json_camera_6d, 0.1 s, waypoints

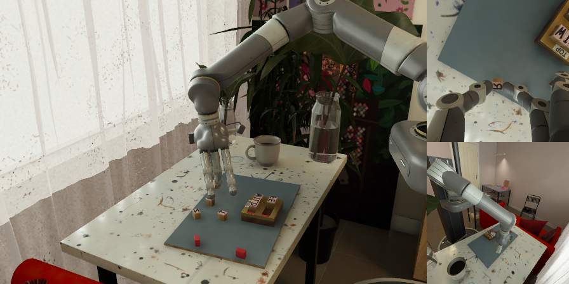R 10 106 1225, 13 93 34, 13 32 -94, 17, tips 0 -22 175, 30 109 170, 0 18 177, -30 111 168. Camera 615, -2 -93 -37
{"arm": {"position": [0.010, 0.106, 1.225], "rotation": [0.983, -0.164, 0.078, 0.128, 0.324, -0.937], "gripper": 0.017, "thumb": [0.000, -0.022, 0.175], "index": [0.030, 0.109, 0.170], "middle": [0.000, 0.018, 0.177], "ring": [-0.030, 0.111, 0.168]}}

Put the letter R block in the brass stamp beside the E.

{"arm": {"position": [0.027, 0.076, 1.196], "rotation": [0.986, -0.076, -0.148, -0.115, 0.330, -0.937], "gripper": 0.003, "thumb": [0.000, -0.017, 0.174], "index": [0.030, 0.110, 0.169], "middle": [0.000, 0.012, 0.175], "ring": [-0.030, 0.103, 0.173]}}
